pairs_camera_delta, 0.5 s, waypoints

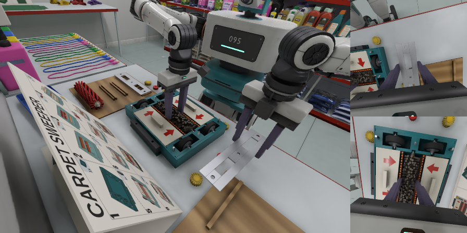R -2 -15 590, -8 76 65, -76 37 -53, 48. L 202 77 443, -8 76 64, 64 53 -55, 61. Base. Camera 428, 8 -76 -65

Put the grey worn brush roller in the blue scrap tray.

R: position x=-4 y=-54 z=-46 rotation rx=-0.2 ry=-0.1 rz=+0.1 grip=-10 | L: position x=-1 y=+1 z=+0 rotation rx=+0.1 ry=+0.0 rz=-0.1 grip=-10 | base forward=+0 left=+0 turn_left=+0.0
